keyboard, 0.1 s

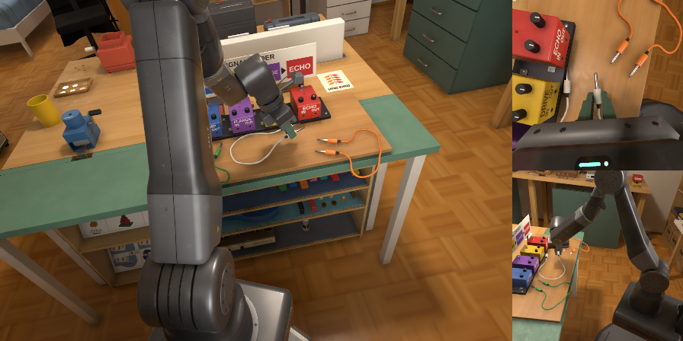R 26 568 722, 33 93 15, 42 0 -91, 14. Camera 631, -9 70 71, 99 13 0

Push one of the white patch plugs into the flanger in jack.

> a3 r3 s7 q4 x14
